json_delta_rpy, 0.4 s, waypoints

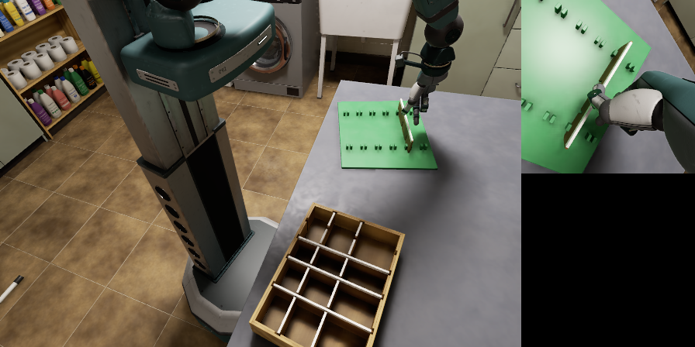R 464 356 82, 24 -52 -82, -22 79 -57, 0, tips 52 71 98, 21 54 125, 5 40 64. Base. Camera 557 -426 671, -45 51 -73, 82 56 -11

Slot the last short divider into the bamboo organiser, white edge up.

{"arm": {"position": {"x": -1.8, "y": -0.4, "z": -29.5}, "rotation": {"roll": 0.0, "pitch": 0.1, "yaw": 0.0}, "thumb": {"thumb_x": 0.0, "thumb_y": 0.0, "thumb_z": 1.0}, "index": {"index_x": 0.1, "index_y": 0.5, "index_z": 0.1}, "middle": {"middle_x": 0.0, "middle_y": 0.0, "middle_z": -0.1}}, "base": {"forward": -0.1, "left": 0.0, "turn_left": 0.0}}
